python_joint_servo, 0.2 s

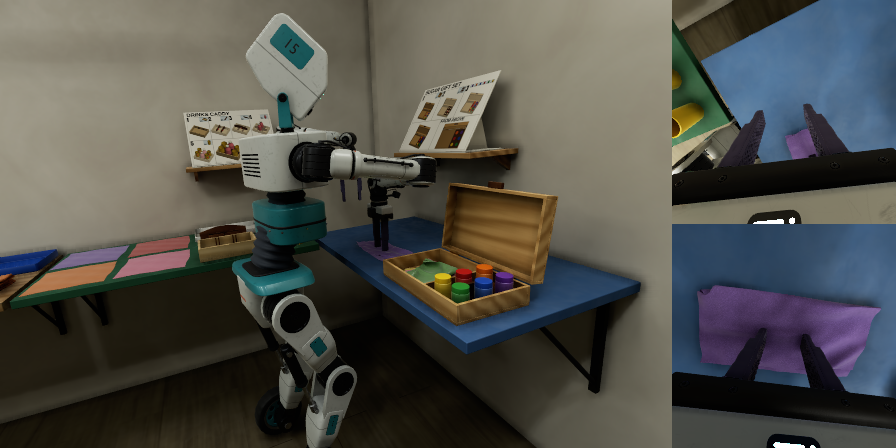R joints 80 19 -98 99 -101 82 -87, 404 -35 817, -1 -1 -100, -19 -98 1, 53. L joints 118 45 -116 106 -72 80 -60, 445 219 977, -1 0 -100, 91 -40 0, 60. Torso joints 356. Base. Camera -398 -1081 1234, 49 84 -23, 85 -51 -8
right.servo_j([1.398, 0.328, -1.703, 1.733, -1.760, 1.424, -1.523])
right.gripper.move(0.053)
left.servo_j([2.058, 0.793, -2.021, 1.843, -1.263, 1.403, -1.041])
left.gripper.move(0.060)
torso.move(0.356)
base.move(0.000, 0.000, 0.000)

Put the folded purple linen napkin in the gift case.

right.servo_j([1.395, 0.328, -1.705, 1.731, -1.763, 1.421, -1.523])
right.gripper.move(0.056)
